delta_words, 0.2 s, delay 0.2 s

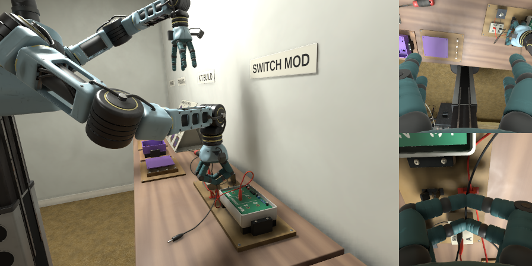R 26 310 671, -1 100 0, -97 -1 -26, 0, tips 19 -3 109, 19 6 109, -19 5 110, -19 -5 110. L -54 -75 891, 0 100 0, 38 0 -93, 112, tips 19 66 131, 19 -66 131, -19 -66 131, -19 66 131. Base. Camera 361, -2 21 98, 100 7 0

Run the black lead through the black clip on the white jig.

R right 53 down 12 away 10 ccw 1 tipright 1t500514487i500480480m500481480r500519480 L right 0 tipaway 0
